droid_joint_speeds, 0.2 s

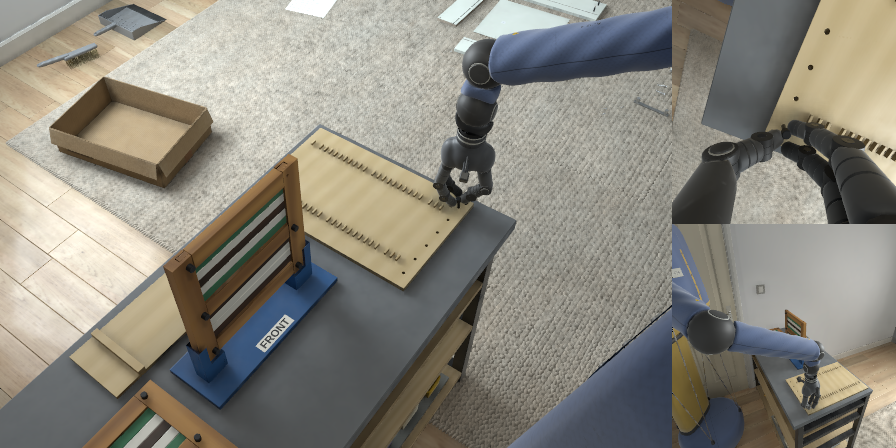R joints 71 29 -104 70 -61 -9 79, 853 -238 44, 4 -1 -100, 62 78 1, 0, tips 0 -12 176, 15 14 179, -15 7 176. Torso joints 920. Base. Camera -31 377 1189, 61 -22 -76, -37 -93 -2

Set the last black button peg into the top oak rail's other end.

[0.07, 0.05, 0.03, 0.12, -0.09, -0.01, 0.06, 1.00, 0.000, 0.000, 0.000, 0.000, -0.005, -0.004, 0.000, 0.000, 0.000, -0.002, 0.000, 0.000, 0.00]
